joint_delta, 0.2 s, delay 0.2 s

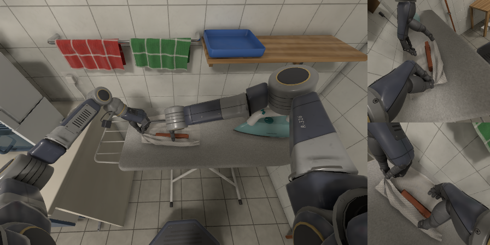R joints 9 92 -113 89 -128 64 -87, 521 21 951, 0 0 -100, 100 6 0, 80, tips 15 -1 125, 21 94 125, 4 94 125, -12 95 122, -28 95 107. L joints 41 63 -73 66 91 -78 -67, 542 168 929, 0 2 -100, -9 100 2, 0, tips 15 -42 126, 22 -50 126, 6 -50 126, -13 -46 122, -28 -49 109. Torso joints 637. Base. Camera 111 -4 1494, 64 -4 -77, -7 -100 0

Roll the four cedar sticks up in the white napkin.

R537514511517512484458500t500500500i500500500m500500500r500500500l500500500 L489490504477503508483500t504466484i497519491m499509495r500499500l500500500 B500500500
